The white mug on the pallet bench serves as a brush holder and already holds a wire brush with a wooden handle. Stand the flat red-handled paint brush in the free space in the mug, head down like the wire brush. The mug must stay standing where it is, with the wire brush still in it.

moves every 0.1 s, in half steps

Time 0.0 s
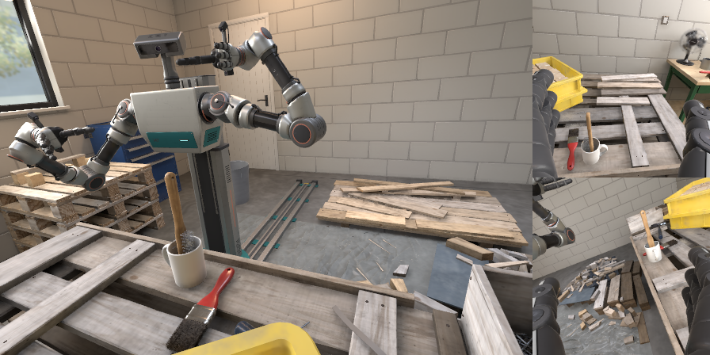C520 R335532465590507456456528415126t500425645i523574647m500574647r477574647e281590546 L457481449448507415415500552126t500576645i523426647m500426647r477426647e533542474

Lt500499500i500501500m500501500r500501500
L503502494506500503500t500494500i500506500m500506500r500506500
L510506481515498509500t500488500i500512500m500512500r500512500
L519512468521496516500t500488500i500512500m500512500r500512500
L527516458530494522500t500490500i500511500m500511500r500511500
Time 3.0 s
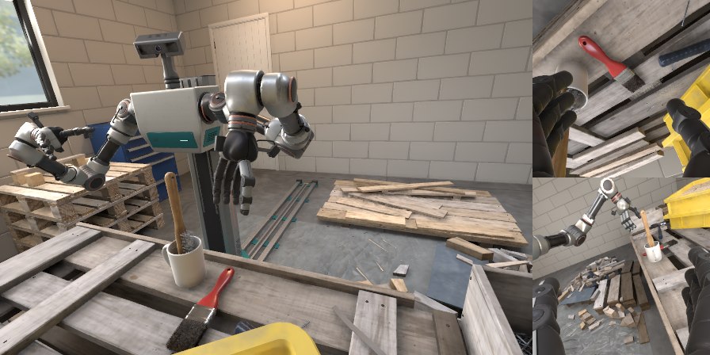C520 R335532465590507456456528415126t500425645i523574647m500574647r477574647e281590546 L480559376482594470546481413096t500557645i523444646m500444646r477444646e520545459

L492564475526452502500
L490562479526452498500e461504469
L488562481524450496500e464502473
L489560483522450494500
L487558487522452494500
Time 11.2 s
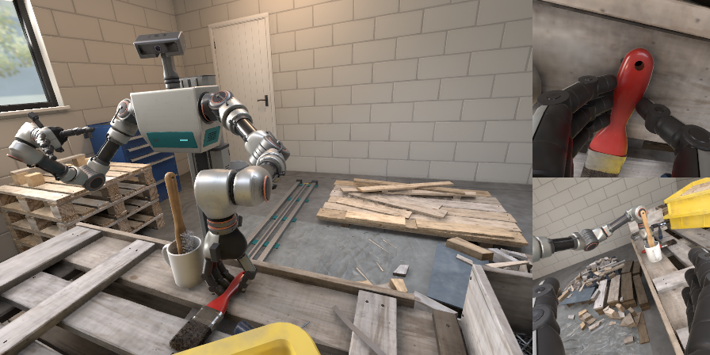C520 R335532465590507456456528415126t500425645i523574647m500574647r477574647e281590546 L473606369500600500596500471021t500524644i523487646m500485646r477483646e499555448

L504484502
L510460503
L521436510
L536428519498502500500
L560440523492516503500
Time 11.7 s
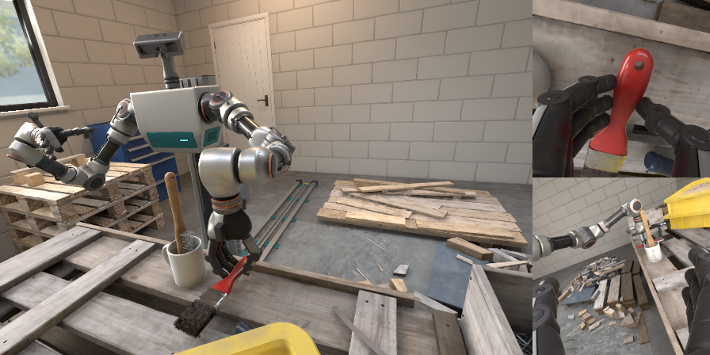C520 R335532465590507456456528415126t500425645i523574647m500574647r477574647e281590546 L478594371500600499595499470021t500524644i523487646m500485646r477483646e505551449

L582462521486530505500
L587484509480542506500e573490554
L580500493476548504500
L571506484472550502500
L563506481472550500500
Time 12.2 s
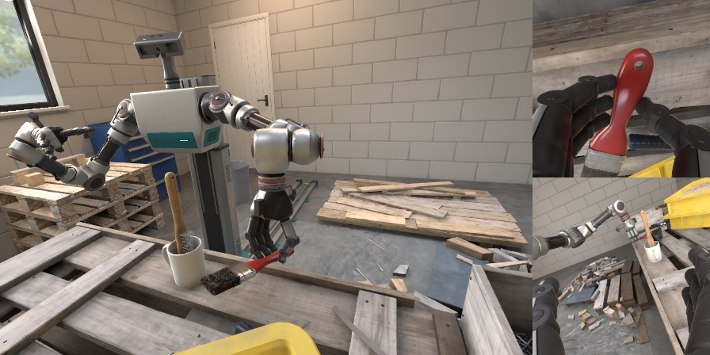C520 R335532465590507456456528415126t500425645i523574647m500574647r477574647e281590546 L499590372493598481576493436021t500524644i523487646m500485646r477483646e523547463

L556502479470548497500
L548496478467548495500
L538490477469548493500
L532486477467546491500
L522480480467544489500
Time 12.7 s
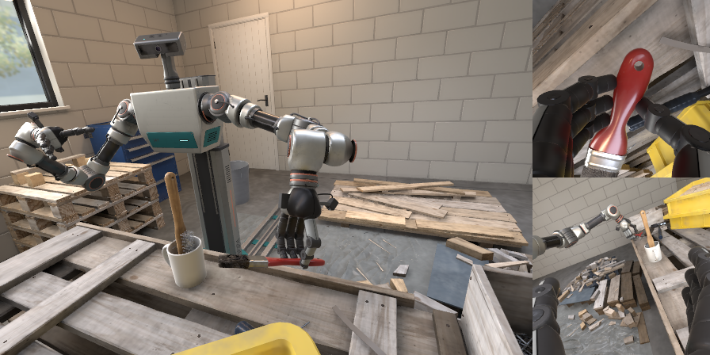C520 R335532465590507456456528415126t500425645i523574647m500574647r477574647e281590546 L512588365484590458539467414021t500523644i523487646m500485646r477483646e531544471

L515474483467544487500e518496527
L505468488465542485500e518500529
L497462490462540483500e521496530
L488456495462540481500
L480450500464538479500
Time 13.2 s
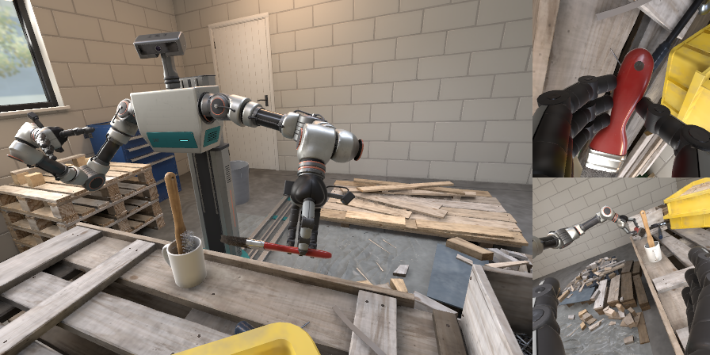C520 R335532465590507456456528415126t500425645i523574647m500574647r477574647e281590546 L512578361476575438496436423021t500523644i523487646m500485646r477483646e536543479

L472446506462536477500
L463444513462536477500e511522535
L458442520462532475500e507534536
L452440524460530473500e505536536
L445442533461528471500e501538532
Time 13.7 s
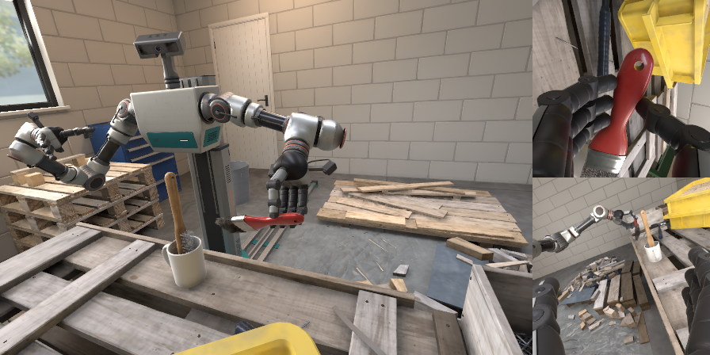C520 R335532465590507456456528415126t500425645i523574647m500574647r477574647e281590546 L501562365470556423457420459021t500523644i523487646m500485646r477482646e540547489

L439442537461526469500
L433444540459524469500
L429448542459522469500
L423454545459520467500
L419458545459518467500
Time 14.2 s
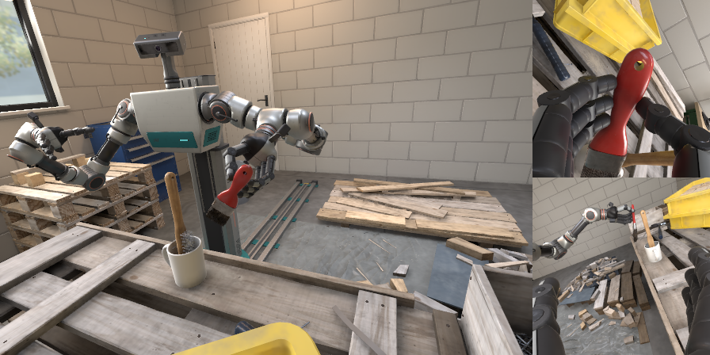C520 R335532465590507456456528415126t500425645i523574647m500574647r477574647e281590546 L484548375467536413430428497021t500523644i523487646m500485646r477483646e539555496

L419464543459516467500
L419474539461514467500
L424482532463510469500
L434490524468506473500
L441496517472504476500
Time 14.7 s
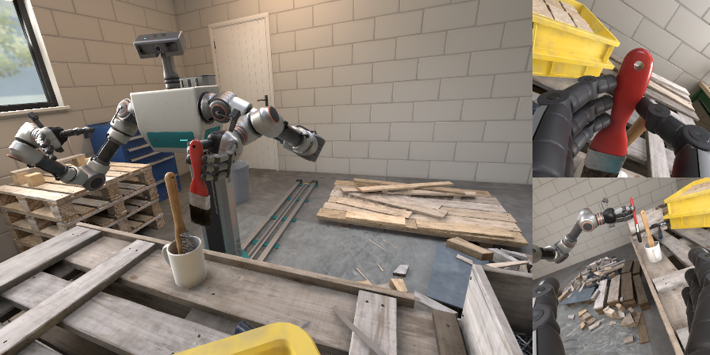C520 R335532465590507456456528415126t500425645i523574647m500574647r477574647e281590546 L461539386464511407412462530021t500523644i523487646m500485646r477483646e536562496

L447498515476504480500e485520487
L457498512481504484500e487516489
L469498509485502487500e489514491
L484500505
L494500502
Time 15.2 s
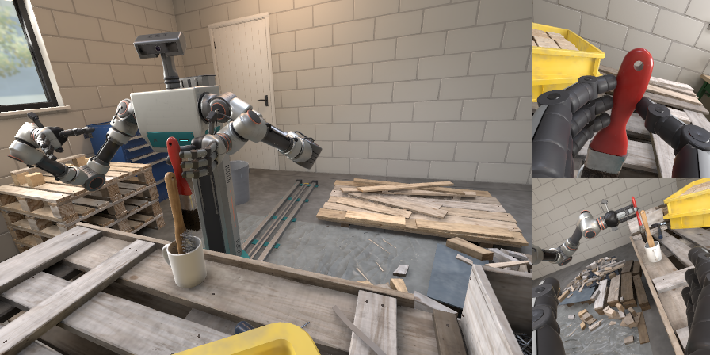C520 R335532465590507456456528415126t500425645i523574647m500574647r477574647e281590546 L451538389463501407409481536021t500523644i523487646m500485646r477483646e533566493

hold
hold
L496512494e486522501
L491524489e470546501
L489528489498498500500e464552503
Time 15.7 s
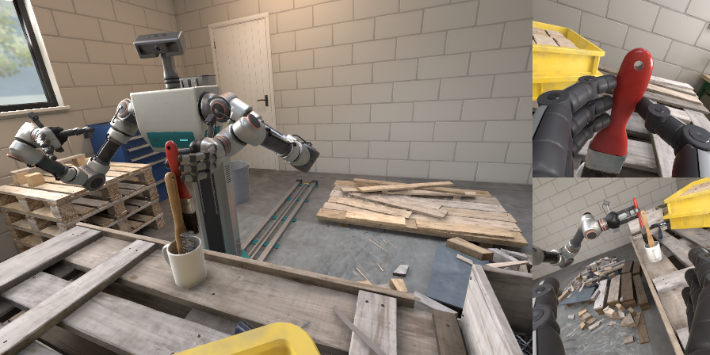C520 R335532465590507456456528415126t500425645i523574647m500574647r477574647e281590546 L449541388463501407409480536021t500523644i523487646m500485646r477483646e529571493

L491528491e464550507
L496530496e467548515
L498534500e470546521
L500540502t500471487i500519492m500517493r500516494e470542527
L500544502e472538530
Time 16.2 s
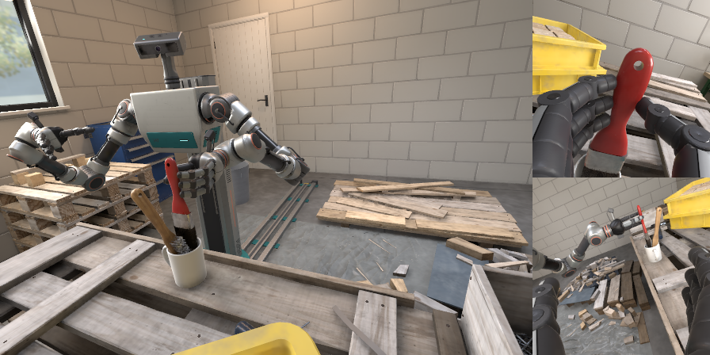C520 R335532465590507456456528415126t500425645i523574647m500574647r477574647e281590546 L448550387464501407409481536021t500523644i523487646m500485646r477483646e520584498

L500550502e475534532
L500554502e471536533
L502552500e468536531
L500546500e472528526
L500536500500500500500e484516519
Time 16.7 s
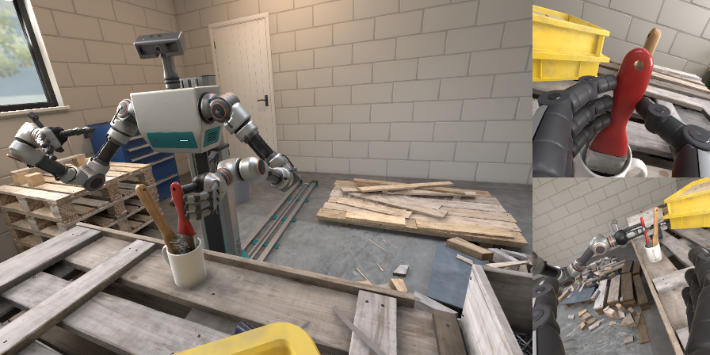C520 R335532465590507456456528415126t500425645i523574647m500574647r477574647e281590546 L448564387464501407409481535021t500523644i523487646m500485646r477483646e513594506

L500528502e495506512
L500516502
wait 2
Lt500478491i500515494m500513495r500512496
L500502498t500492498i500505498m500505499r500504499
Lt500501500i500499500m500499500r500499500
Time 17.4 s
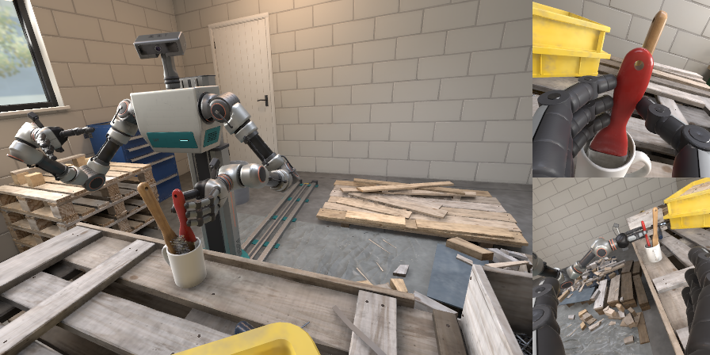C520 R335532465590507456456528415126t500425645i523574647m500574647r477574647e281590546 L448567387464500407408481536022t500524644i523487647m500484646r477482646e512594508

L500500500t500501500i500499500m500499500r500499500
L500498500t500501500i500498500m500498500r500498500
L500498502t500502500i500498500m500498500r500498500
L505496518t500506500i500493500m500492500r500493500
L515492535502500500500t500514500i500482500m500485500r500486500
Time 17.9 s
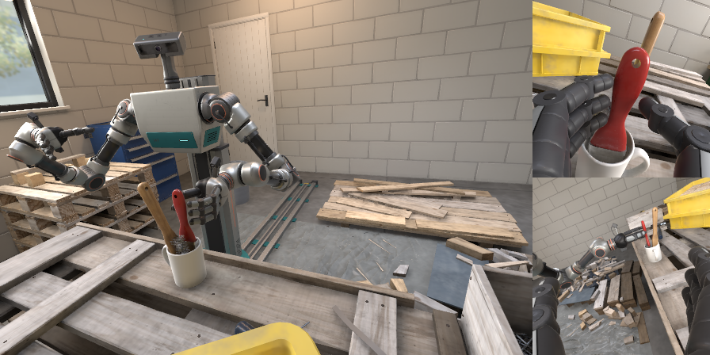C520 R335532465590507456456529415126t500425645i523574647m500574647r477574647e281590546 L449567388464501407408481535029t500527644i523483647m500481646r477479646e513594509

L522484548508500497500t500517500i500478499m500481500r500482500
L525478556513500493500i500481499m500483500r500485500
L527472560519500490500t500508501i500489500
L527466560525500490500t500502500i500495500
L522470552525500490500
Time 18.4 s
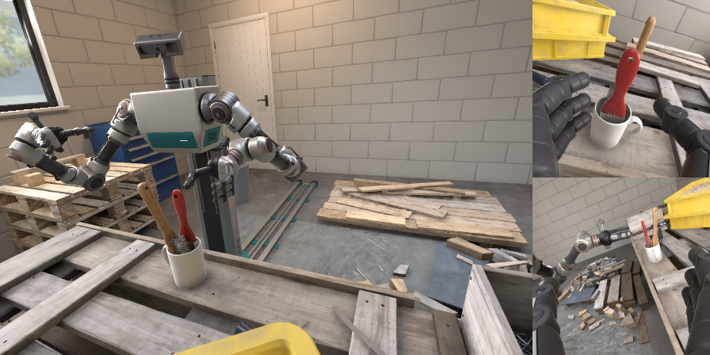C520 R335532465590507456456528415126t500425645i523574647m500574647r477574647e281590546 L456561404464517408407482533065t500543645i523461647m500461646r477461646e522588517

L520476544521500490500t500499500
L515480533517500493500
L510486523512500495500
L505492512506500498500
hold
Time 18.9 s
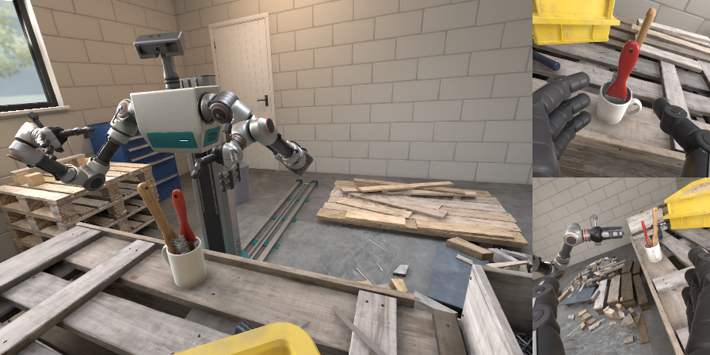C520 R335532465590507456456528415126t500425645i523574647m500574647r477574647e281590546 L459556413466531411406483530064t500542645i523460647m500460646r477461646e528581517

hold
hold
hold
hold
hold
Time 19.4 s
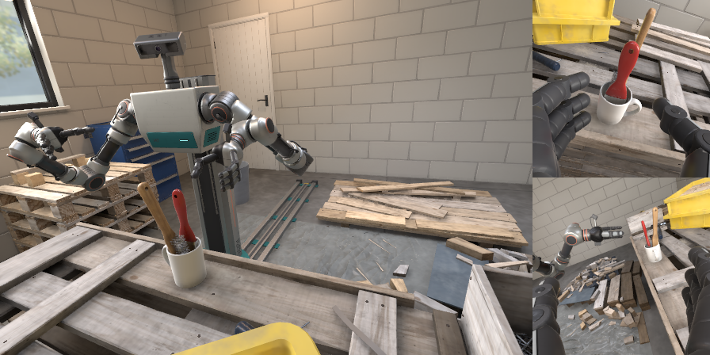C520 R335532465590507456456528415126t500425645i523574647m500574647r477574647e281590546 L459556413466531411406483530064t500542645i523460647m500460646r477461646e528581516

hold
hold
hold
hold
hold
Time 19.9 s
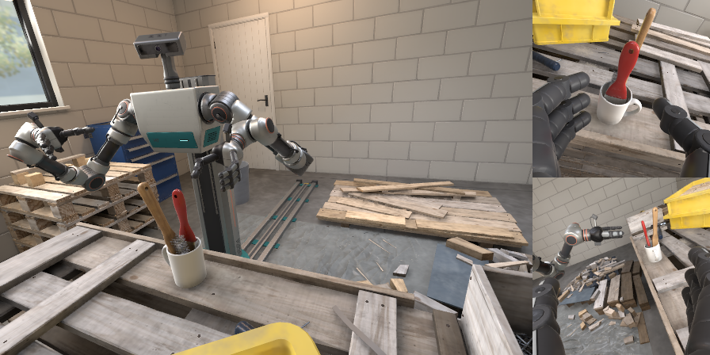C520 R335532465590507456456528415126t500425645i523574647m500574647r477574647e281590546 L459556413466531411406483530064t500542645i523460647m500460646r477461646e528581516

done
